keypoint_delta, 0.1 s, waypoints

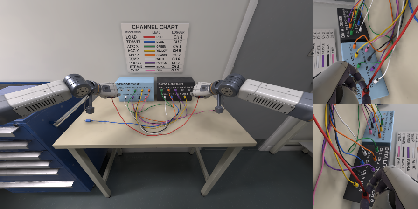R 252 309 549, 30 67 68, -92 0 40, 3, tips 18 34 106, 18 58 108, 6 45 63, -10 43 56, -22 42 51. L -267 308 545, -30 67 68, -92 -1 -39, 3, tips 17 -34 106, 18 -58 109, 7 -45 63, -10 -42 56, -22 -42 51. Base. Head 0 34. Camera 432, 0 55 83, 100 0 0

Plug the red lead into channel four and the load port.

R477504541455499519460498507t500509496i502490495m500499501r500501499l500500500 L490504545544499519538499508t501491496i502510495m500500500r500500500l500500500 B500500500 E501501
